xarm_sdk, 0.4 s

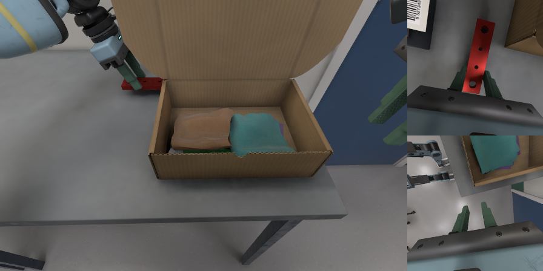R 401 -248 154, 0 8 -100, 100 -1 0, 28. L 671 172 43, 1 -34 -94, -100 0 -1, 39. Base. Head 0 50. Camera 220 0 349, 64 0 -77, 0 -100 0
right.set_servo_cartesian([401.1, -248.4, 153.8, 179.8, -4.4, 89.6])
right.set_gripper_position(220)
left.set_servo_cartesian([671.4, 172.2, 42.8, -179.6, -20.1, -90.0])
left.set_gripper_position(298)
base.move(0.0, 0.0, 0.0)
head.move(0.0, 49.9)

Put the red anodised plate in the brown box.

right.set_servo_cartesian([401.1, -248.5, 153.8, 179.8, -4.4, 89.6])
left.set_servo_cartesian([669.8, 214.4, 62.6, -179.8, -20.2, -89.9])
left.set_gripper_position(0)
base.move(0.2, 0.0, 0.0)
